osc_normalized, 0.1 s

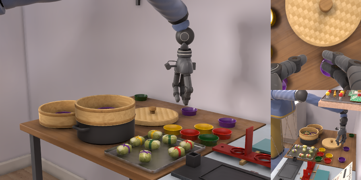R 962 -282 90, -1 0 -100, 41 91 -1, 34, tips 0 -32 177, 15 24 178, -15 24 178. Base. Camera -119 -1376 471, 59 78 -22, 80 -60 -1

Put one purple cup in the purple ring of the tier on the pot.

[0.086, -0.001, -0.027, 0.005, -0.003, -0.011, 0.67, 0.000, 0.017, -0.013, 0.000, -0.029, -0.013, 0.000, -0.028, -0.009, 0.000, 0.000, 0.000]
